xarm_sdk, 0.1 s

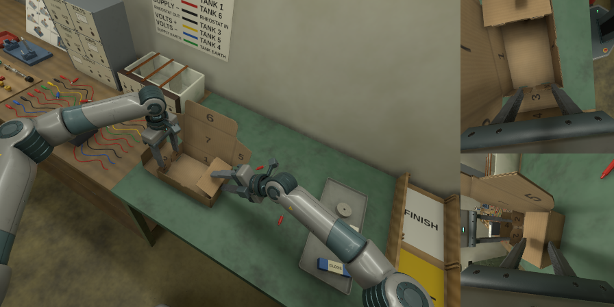R 653 3 957, 17 74 -66, -9 -65 -75, 58. L 680 224 945, -1 -9 -100, -99 15 -1, 75. Base. Camera 244 -118 1687, 59 14 -80, 36 -93 10
right.set_servo_cartesian([653.3, 3.3, 956.9, -131.0, -2.5, -10.6])
right.set_gripper_position(384)
left.set_servo_cartesian([679.6, 224.3, 944.5, -179.7, -5.0, -98.7])
left.set_gripper_position(499)
base.move(0.0, 0.0, 0.0)

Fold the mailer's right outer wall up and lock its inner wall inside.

right.set_servo_cartesian([653.7, 3.4, 946.3, -141.8, -2.8, -10.1])
right.set_gripper_position(317)
left.set_servo_cartesian([680.3, 224.3, 936.0, -180.1, -5.1, -98.7])
left.set_gripper_position(503)
